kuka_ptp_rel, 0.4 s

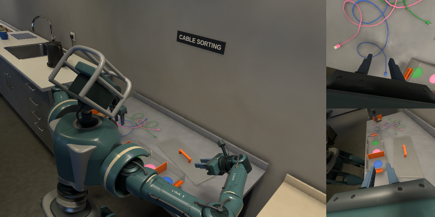R joints 94 82 -97 102 -33 72 -83, 401 -278 210, 1 84 -54, 100 0 1, 31. L joints 78 75 -78 115 -98 87 45, 415 349 116, 11 1 -99, 10 -100 0, 47. Torso joints 360. Base. Camera -323 -706 917, 64 60 -48, 71 -70 7

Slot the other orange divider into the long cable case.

L: PTP_REL {A1 -1.75, A2 6.35, A3 1.79, A4 -11.82, A5 1.57, A6 -3.38, A7 -16.71}
L: GRIP(52.1)
